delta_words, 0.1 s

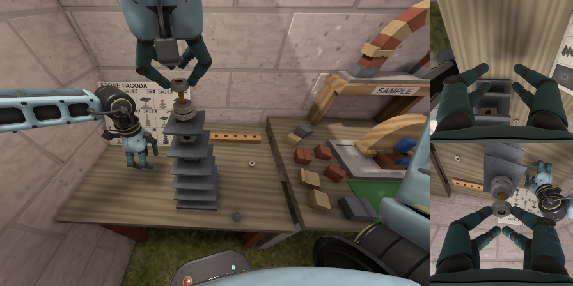R -66 100 264, -10 88 47, -98 1 -21, 28, tips 19 -22 131, 19 22 131, -19 8 127, -19 -8 127. L -233 404 296, 0 100 0, 4 0 100, 40, tips 18 28 131, 19 -28 131, -19 -28 131, -19 28 131. Base. Camera 1252, 0 73 68, 100 0 0

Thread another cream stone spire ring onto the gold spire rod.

R down 23 tipaway 0 close 15t500509498i501484495m500500500r500500500 L right 0t500501500i500500500m500500500r500500500 B500500500
